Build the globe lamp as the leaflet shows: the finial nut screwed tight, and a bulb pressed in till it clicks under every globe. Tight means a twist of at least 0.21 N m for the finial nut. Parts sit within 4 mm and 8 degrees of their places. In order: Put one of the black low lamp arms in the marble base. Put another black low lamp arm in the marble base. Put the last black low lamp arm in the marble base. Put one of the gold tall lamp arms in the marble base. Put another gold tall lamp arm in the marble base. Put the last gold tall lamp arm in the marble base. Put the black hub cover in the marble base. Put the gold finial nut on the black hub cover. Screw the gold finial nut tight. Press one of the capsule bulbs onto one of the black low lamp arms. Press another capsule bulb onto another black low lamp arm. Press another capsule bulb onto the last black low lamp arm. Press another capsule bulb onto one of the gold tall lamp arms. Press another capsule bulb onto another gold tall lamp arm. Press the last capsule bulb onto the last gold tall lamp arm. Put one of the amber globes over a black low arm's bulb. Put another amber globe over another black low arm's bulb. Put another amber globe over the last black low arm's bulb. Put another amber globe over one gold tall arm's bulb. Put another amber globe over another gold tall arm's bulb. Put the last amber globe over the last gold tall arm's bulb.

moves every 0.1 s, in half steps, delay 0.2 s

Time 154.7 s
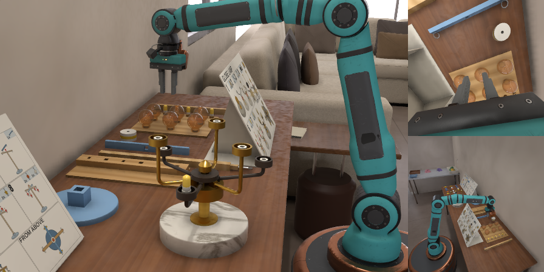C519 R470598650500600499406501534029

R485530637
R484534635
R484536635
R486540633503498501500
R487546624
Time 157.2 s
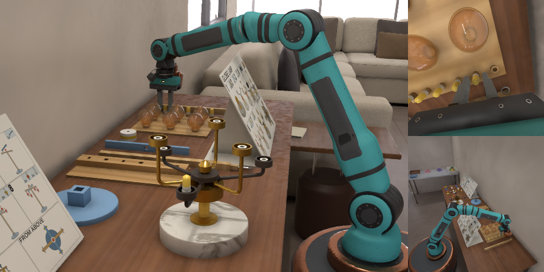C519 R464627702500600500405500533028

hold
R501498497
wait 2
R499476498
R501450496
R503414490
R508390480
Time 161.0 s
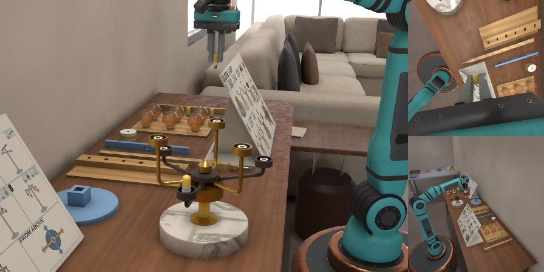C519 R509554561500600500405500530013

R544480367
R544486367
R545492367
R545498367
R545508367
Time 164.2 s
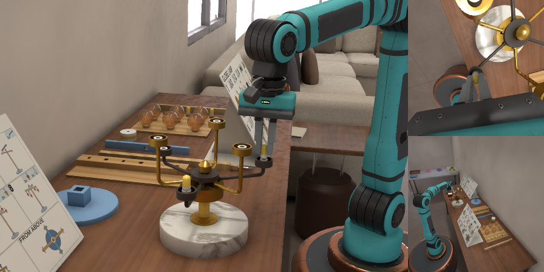C519 R532590490500600499404500528013

R502514499
R502516499
R500520500
R500520500
R500518500
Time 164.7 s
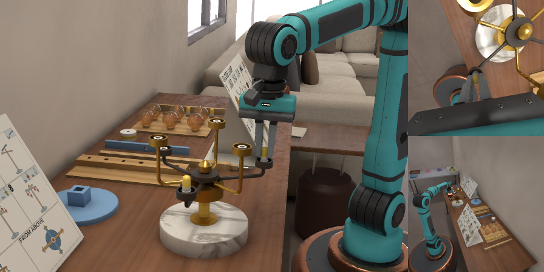C519 R532591490500600499404500528013

R500510500
R500502500
R500494500
R500486500
hold
hold
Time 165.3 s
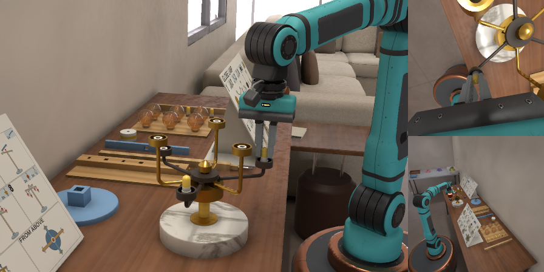C519 R532591490500600500404500528013

R502492501
hold
hold
R502494501501500502513
hold
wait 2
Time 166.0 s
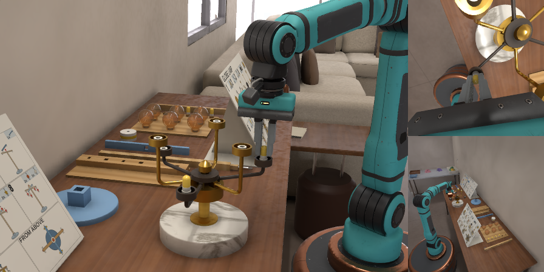C519 R532590490500600500404500528024

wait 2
R502476501
R503452503
R501422510
R497404524
R488398551
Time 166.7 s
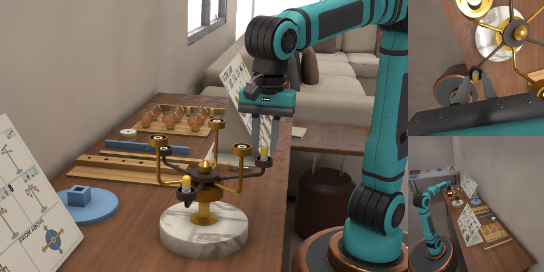C519 R532585490500600500404500528026

R481402578
R476418603
R472434617500498500500
R469452628
R466462633500500500503
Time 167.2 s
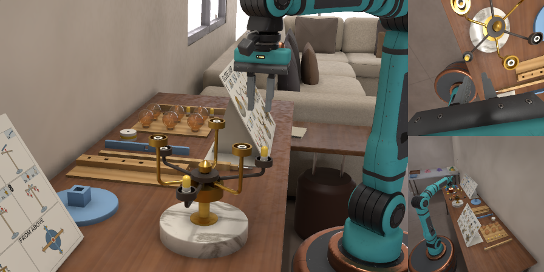C519 R528566504500600499404500528026

R466474637
R464480637
R465486639502498501500
R465492639
R465496639
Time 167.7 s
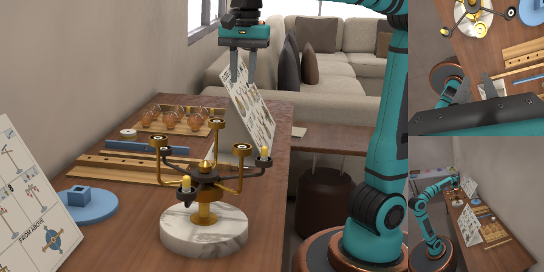C519 R520559532500600498404501528029

R464498639
R464500639
R464502639
R464502639
R464504639
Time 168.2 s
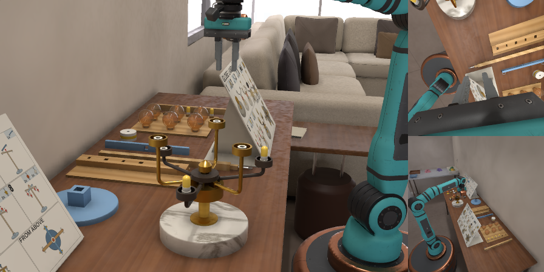C519 R512559562500600499404501527029

R464504639
R464504639
R466504638
R465504641
R465504641
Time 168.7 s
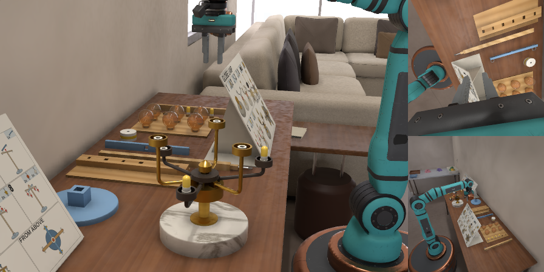C519 R504559591500600499404501527029

R464504639502498501500
R464504639
R466506638
R463508639
R465510638
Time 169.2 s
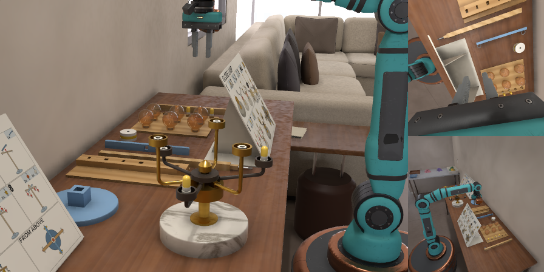C519 R496560620500600499403500526029

R463514638502500499500
R465518638
R465526638
R466532635
R465540632
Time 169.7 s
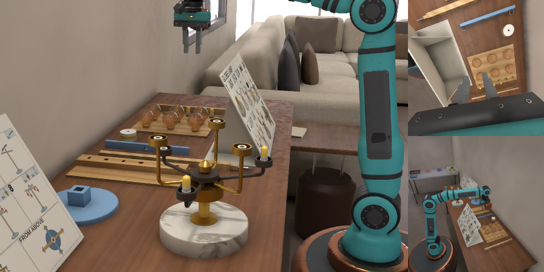C519 R488563649500600499403500526029

R466550629
R467562623502498499500
R470572618
R471584607
R474596598502500501500
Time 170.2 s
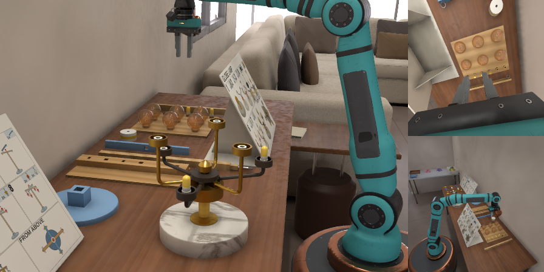C519 R481573677500600499403500526029

R478610582
R484618566
R488626549
R490628534
R495612520
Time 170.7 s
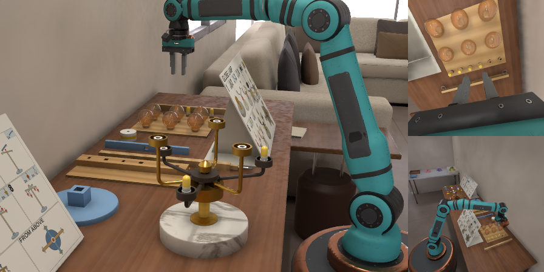C519 R476595696500600499403500525029

R499586511
R501550504
hold
hold
hold
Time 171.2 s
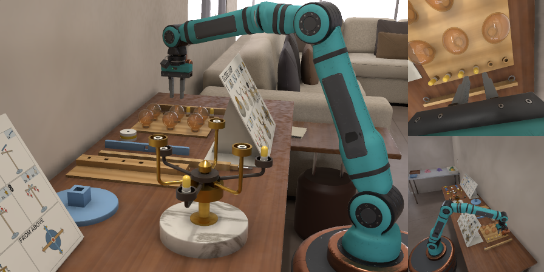C519 R475615700500600500403500525029

hold
hold
hold
R499498496
R498498494
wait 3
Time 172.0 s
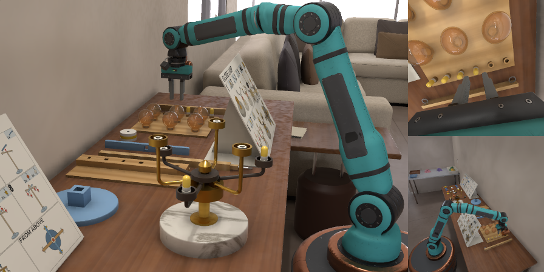C519 R474616700500600500403500525029

R502514499
R502532499
R502546499
R502546499
R502540499
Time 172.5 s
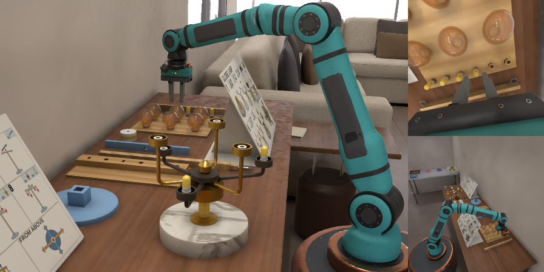C519 R475620700500600500403500525029

R502532499
hold
R501506498
hold
R501498498500500500471
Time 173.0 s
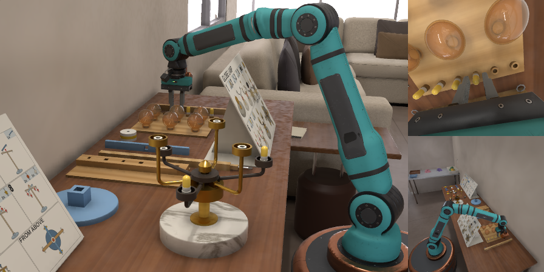C519 R475627700500600500403500525029

hold
hold
hold
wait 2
R501474498
R501450496
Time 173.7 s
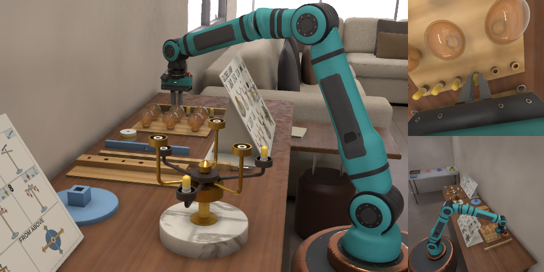C519 R475627700500600500403500525013

R500414485
R502394468
R503388441
R503394417
R503414394
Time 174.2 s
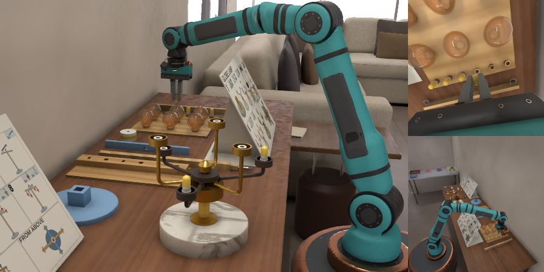C519 R475611695500600500403500525013

R502432380
R503452369
R503466363
R503474361
R505480360
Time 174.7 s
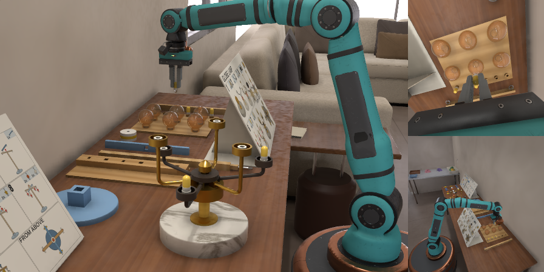C519 R475598673500600500403500525013

R503482361
R504484358
R504484358
R504484358
R503484361
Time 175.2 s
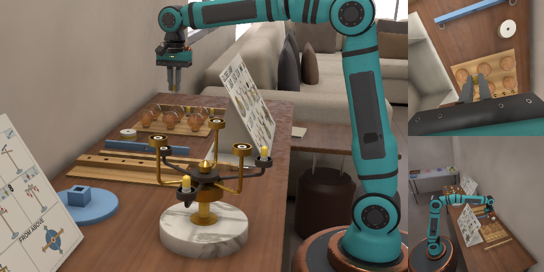C519 R476593640500600501403500525013

R503484361
R505484360
R505484360
R505482360
R503484361
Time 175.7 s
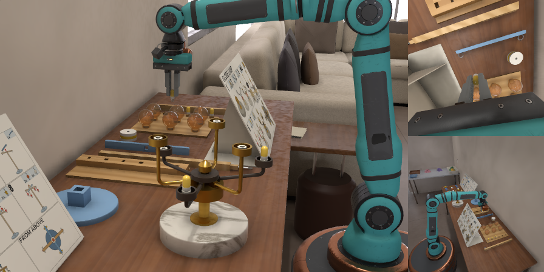C519 R476590610500600501403500525013

R502484359
R502484359
R505484360
R505484360
R505484360
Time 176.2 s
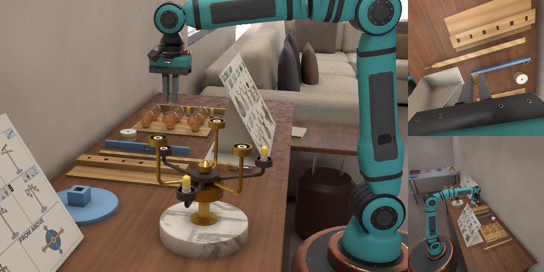C519 R476587580500600501403500525013

R505484360
R503482361
R503482361
R503484361
R503484361
